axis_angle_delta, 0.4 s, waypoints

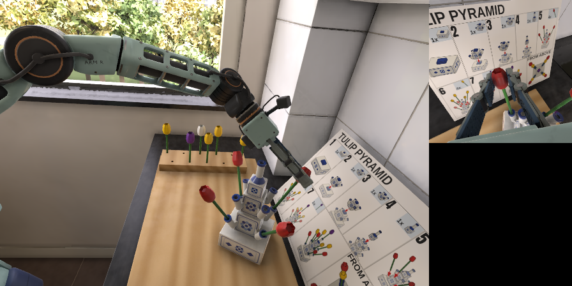R 824 -116 1125, 55 -57 -61, -52 -80 29, 26. Base. Camera 447 -464 1468, 33 80 -51, 94 -34 8

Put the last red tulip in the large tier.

position: -0.6 0.0 -0.9; rotation: -0.15 0.80 0.58 0.5; gripper: 1.8
